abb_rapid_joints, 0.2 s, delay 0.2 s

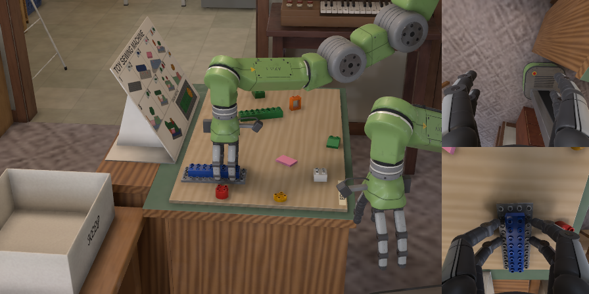R joints -12 24 35 40 138 122 74, 606 -83 35, -1 0 -100, 24 97 0, 51, tips 19 -33 146, 18 35 146, -18 33 146, -18 -32 146. L joints 27 -39 80 74 64 -153 128, 370 342 99, 0 0 -100, 0 -100 0, 126, tips 18 74 147, 18 -74 147, -18 -74 147, -18 74 147. Torso joints 703. Base. Camera 807 1366 891, -11 -87 -48, -99 14 -2
T_ROB_R: MoveAbsJ [-12.3,24.1,34.5,39.6,137.8,122.1,73.9], vmax, fine, tool0;
T_ROB_R: g_MoveTo 51.4;
T_ROB_R: Set_thumb [18.9,-32.8,146.5];
T_ROB_R: Set_index [18.4,34.5,146.2];
T_ROB_R: Set_middle [-18.4,32.6,146.4];
T_ROB_R: Set_ring [-18.4,-31.8,146.0];
T_ROB_L: MoveAbsJ [26.6,-39.5,80.1,74.2,64.4,-153.2,127.8], vmax, fine, tool0;
T_ROB_L: g_MoveTo 126.1;
T_ROB_L: Set_thumb [18.4,74.0,146.6];
T_ROB_L: Set_index [18.4,-74.1,146.5];
T_ROB_L: Set_middle [-18.4,-74.1,146.5];
T_ROB_L: Set_ring [-18.4,74.1,146.5];
Set_torso [703.4];
Set_base [0.0,0.0,0.0];

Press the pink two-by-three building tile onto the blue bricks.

T_ROB_R: MoveAbsJ [-12.4,23.4,37.7,39.7,135.4,126.0,71.6], vmax, fine, tool0;
T_ROB_R: g_MoveTo 50.5;
T_ROB_R: Set_thumb [18.9,-32.9,147.0];
T_ROB_R: Set_index [18.4,33.8,146.2];
T_ROB_R: Set_middle [-18.4,32.9,146.9];
T_ROB_R: Set_ring [-18.4,-33.3,147.0];
T_ROB_L: MoveAbsJ [26.6,-39.5,80.0,74.3,64.4,-153.1,127.8], vmax, fine, tool0;
Set_base [-0.1,0.0,0.0];
